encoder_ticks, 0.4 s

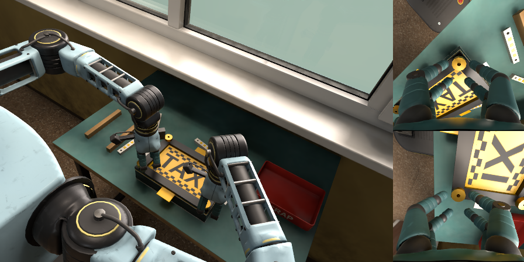R joints 76 86 -77 132 -92 90 -143, 351 -308 82, 0 0 -100, 99 17 0, 35, tips 19 -26 130, 19 25 131, -19 19 129, -19 -18 129. L joints 92 3 -93 97 -88 87 143, 359 -81 82, 0 0 -100, 64 77 0, 36, tips 18 26 131, 19 -25 131, -19 -19 129, -19 19 130. Torso joints 582. Base. Camera -11 -420 731, 62 32 -72, 55 -83 10
2914,3021,1170,3552,1006,3075,417,35,19,-26,130,19,25,131,-19,19,129,-19,-18,129,3097,2086,989,3147,1044,3038,3681,36,18,26,131,19,-25,131,-19,-19,129,-19,19,130,582,0,0,2048

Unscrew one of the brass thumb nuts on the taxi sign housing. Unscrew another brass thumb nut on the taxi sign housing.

2887,3050,1196,3602,1010,3069,1140,34,19,-25,131,19,26,131,-19,25,131,-19,-25,131,3091,2073,994,3170,1039,3042,3016,36,18,26,131,19,-26,131,-19,-26,131,-19,26,132,582,0,0,2048
